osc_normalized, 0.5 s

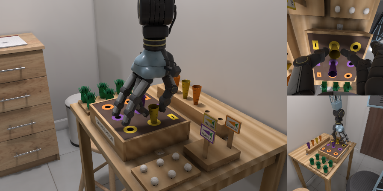R 457 150 115, 0 0 -100, -98 -21 0, 32, tips 0 -29 176, 30 105 171, 0 26 179, -30 105 171. Camera 217 -503 472, 28 87 -42, 95 -31 0

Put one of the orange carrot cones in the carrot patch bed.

[0.043, 0.024, 0.160, 0.000, 0.000, 0.000, 0.47, 0.000, -0.003, 0.001, 0.000, 0.099, -0.065, 0.000, 0.016, 0.000, 0.000, 0.106, -0.076]
